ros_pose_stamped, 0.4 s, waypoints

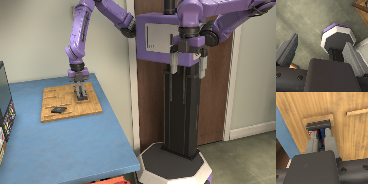R 501 -238 55, 0 0 -100, 80 -60 0, 15. L 488 327 250, 0 0 -100, 0 -100 0, 94. Camera 1266 699 526, -74 -56 -38, -59 80 -4
right_pose: {position: {x: 0.5013, y: -0.2378, z: 0.0546}, orientation: {x: 0.894, y: 0.448, z: -0.002, w: 0.000}}
right_gripper: {position: 0.0151}
left_pose: {position: {x: 0.4884, y: 0.3265, z: 0.2498}, orientation: {x: -1.000, y: 0.000, z: 0.000, w: 0.000}}
left_gripper: {position: 0.0940}

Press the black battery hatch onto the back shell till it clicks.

right_pose: {position: {x: 0.5629, y: -0.2391, z: 0.0769}, orientation: {x: 0.766, y: 0.643, z: 0.001, w: 0.001}}
left_pose: {position: {x: 0.4883, y: 0.3266, z: 0.2500}, orientation: {x: -1.000, y: -0.003, z: 0.000, w: 0.000}}
